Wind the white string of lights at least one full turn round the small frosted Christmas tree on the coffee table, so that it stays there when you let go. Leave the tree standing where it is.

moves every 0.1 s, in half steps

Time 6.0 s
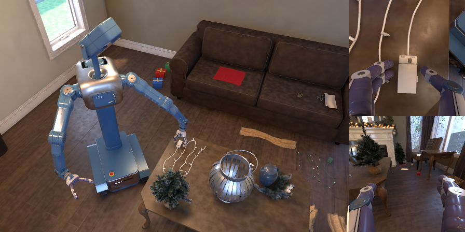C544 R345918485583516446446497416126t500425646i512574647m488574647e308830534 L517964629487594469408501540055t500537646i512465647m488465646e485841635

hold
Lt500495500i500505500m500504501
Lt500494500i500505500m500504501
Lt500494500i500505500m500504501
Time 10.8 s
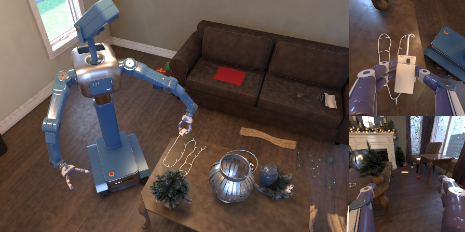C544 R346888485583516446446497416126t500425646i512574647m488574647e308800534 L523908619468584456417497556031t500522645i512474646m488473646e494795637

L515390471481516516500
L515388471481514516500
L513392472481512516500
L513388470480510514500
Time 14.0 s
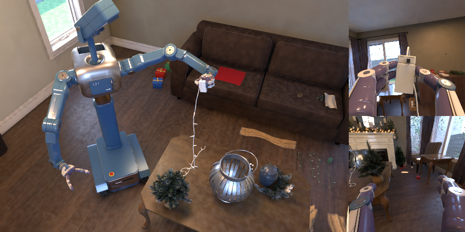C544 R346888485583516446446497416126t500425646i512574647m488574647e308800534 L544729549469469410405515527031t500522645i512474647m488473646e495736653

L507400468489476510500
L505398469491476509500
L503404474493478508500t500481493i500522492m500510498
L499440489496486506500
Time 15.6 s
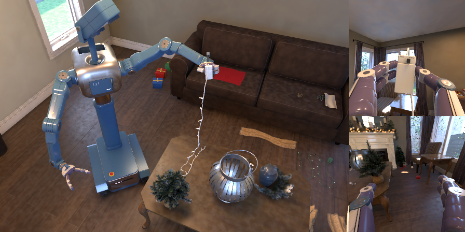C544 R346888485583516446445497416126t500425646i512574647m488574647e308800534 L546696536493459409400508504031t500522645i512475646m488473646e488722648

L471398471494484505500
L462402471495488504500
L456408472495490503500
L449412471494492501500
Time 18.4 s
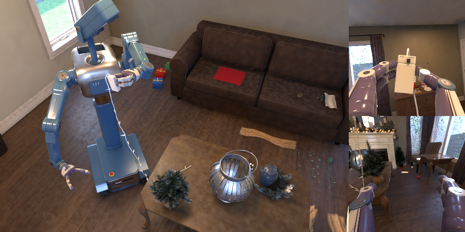C544 R346888485583516446445497416126t500425646i512574647m488574647e308800534 L433682484449472419414515549031t500522645i512475646m488473646e432694614

L493572433517486499500
L503574430517484499500
L510572431517480499500
L521568435515478500500
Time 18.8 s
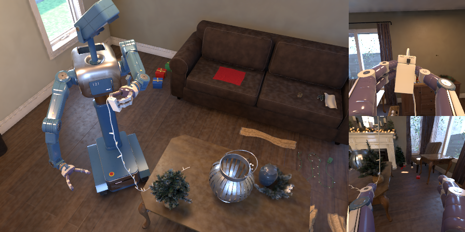C544 R346888485583516446445497416126t500425646i512574647m488574647e308800534 L435697468458482411409510541031t500522645i512475646m488473646e430701602

L530566440512476501500i500523491
L544564442512474501500
L554558451511472504500
L566556463511470504500
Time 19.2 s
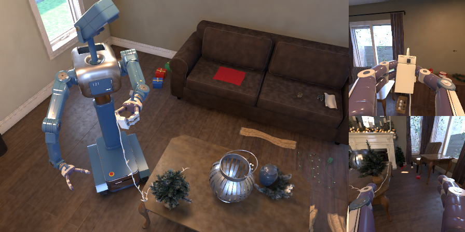C544 R345888485583516446445497416126t500425646i512574647m488574647e308800534 L445711453475491404403506525031t500522645i512475646m488473646e432710592

L573554477511470504500
L580550496510474502500
L578546510508478503500
L546528518505486502500
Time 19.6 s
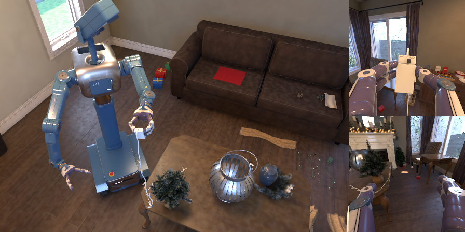C544 R346888485583516446446497416126t500425646i512574647m488574647e308800534 L464722447495499400400502505031t500523645i512475646m488473646e438717588

L512510521
hold
L487504519
hold
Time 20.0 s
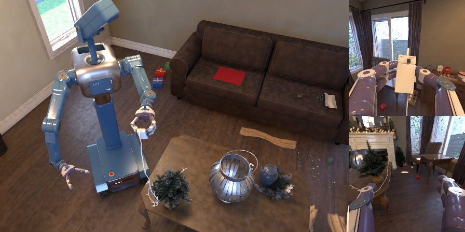C544 R345888485583516446446497416126t500425646i512574647m488574647e308800534 L465722447496499400400502504031t500523645i512475646m488473646e439717588

hold
hold
hold
hold
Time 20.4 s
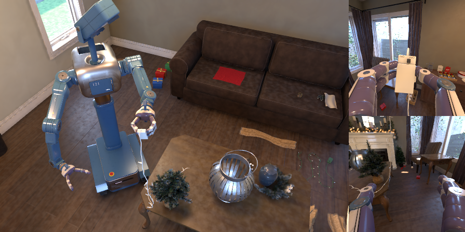C544 R346888485583516446446497416126t500425646i512574647m488574647e308800534 L466722447496499400400502504031t500523645i512475646m488473646e439717588

hold
hold
hold
hold
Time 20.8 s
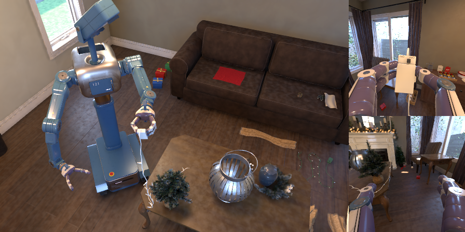C544 R346888485583516446446497416126t500425646i512574647m488574647e308800534 L466722447496499400400502504031t500523645i512475646m488473646e439717588

hold
hold
hold
hold
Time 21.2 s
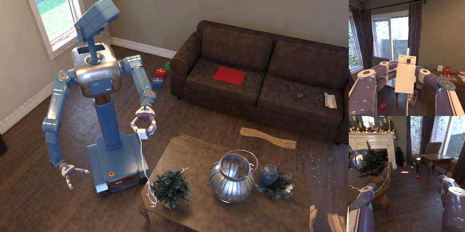C544 R346888485583516446446497416126t500425646i512574647m488574647e308800534 L466722447496499400400502504031t500523645i512475646m488473646e439717588

hold
hold
hold
hold
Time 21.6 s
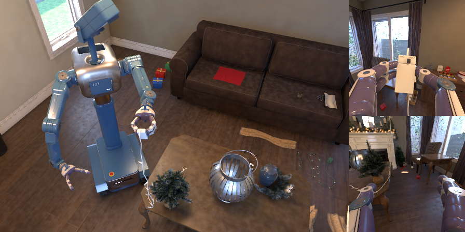C544 R346888485583516446446497416126t500425646i512574647m488574647e308800534 L466722447496499400400502504031t500523645i512475646m488473646e439717588

hold
hold
L488504521
L478494532496506495500
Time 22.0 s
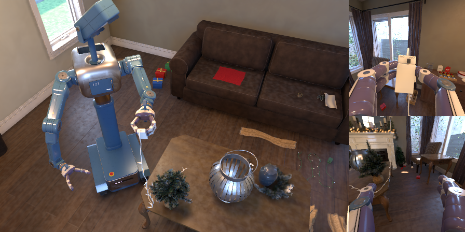C544 R346888485583516446446497416126t500425646i512574647m488574647e308800534 L465722448496499400400503504031t500523645i512475646m488473646e439717588

L466480545494514492500
L455466556493520490500
L447458566491526491500
L442454575490530493500
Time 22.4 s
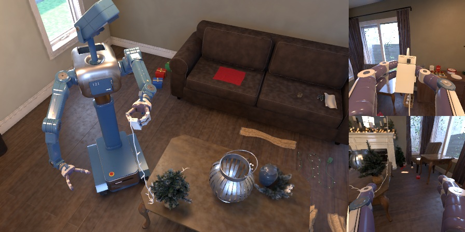C544 R345888485583516446446497416126t500425646i512574647m488574647e308800534 L456714458480494402402510519031t500523645i512475646m488473646e437708595

L445454581492532497500
L450450587491532500500
L456448591490532502500
L467446595488534508500
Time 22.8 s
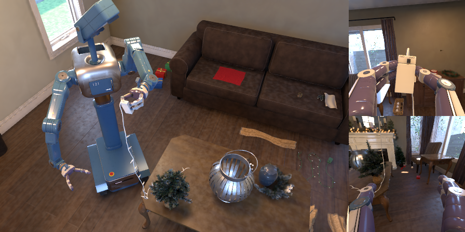C544 R345888485583516446446497416126t500425646i512574647m488574647e308800534 L446704476459486410409512540031t500523645i512475646m488473646e437699607

L477448599488534508500
L491448599486530509500
L502448598485528509500
L512446598484528508500
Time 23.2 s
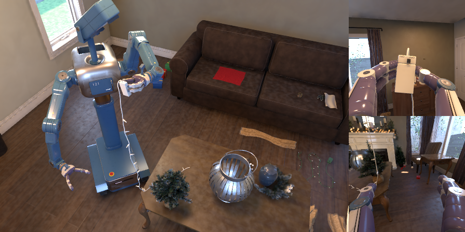C544 R346888485583516446446497416126t500425646i512574647m488574647e308800534 L444693497442474423419511557031t500523645i512475646m488473646e442694620

L523444597480526505500
L533442595478522504500
L541442589477518502500
L549440583475512498500
